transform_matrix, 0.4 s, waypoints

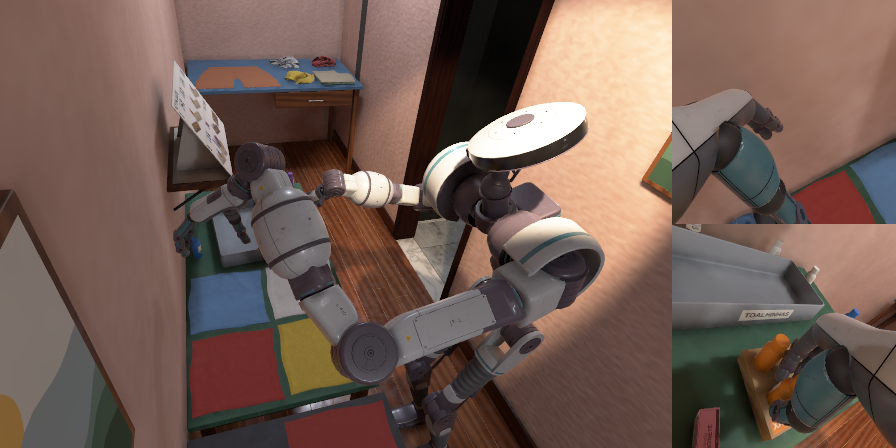R 442 -604 65, 0 0 -100, 71 -70 0, 26, tips 21 33 153, 30 79 155, 5 81 155. L 784 -102 446, 0 0 -100, -100 0 0, 119, tips 22 14 152, 30 -130 154, 6 -130 154. Base. Camera 758 682 1110, -26 -74 -62, -96 28 7
right matrix: 0.702 0.712 -0.001 0.442 0.712 -0.702 0.003 -0.604 0.001 -0.002 -1.000 0.065; gripper: 0.026; thumb: 0.021 0.033 0.153; index: 0.030 0.079 0.155; middle: 0.005 0.081 0.155
left matrix: -0.001 -1.000 -0.004 0.784 -1.000 0.001 -0.005 -0.102 0.005 0.004 -1.000 0.446; gripper: 0.119; thumb: 0.022 0.014 0.152; index: 0.030 -0.130 0.154; middle: 0.006 -0.130 0.154
base: 0.000 0.000 0.000

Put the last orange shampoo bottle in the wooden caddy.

right matrix: 0.702 0.712 0.000 0.442 0.712 -0.702 0.002 -0.604 0.001 -0.002 -1.000 0.065; gripper: 0.042; thumb: 0.021 0.026 0.153; index: 0.030 0.089 0.155; middle: 0.005 0.090 0.155
left matrix: -0.001 -1.000 -0.003 0.784 -1.000 0.001 -0.005 -0.102 0.005 0.003 -1.000 0.446
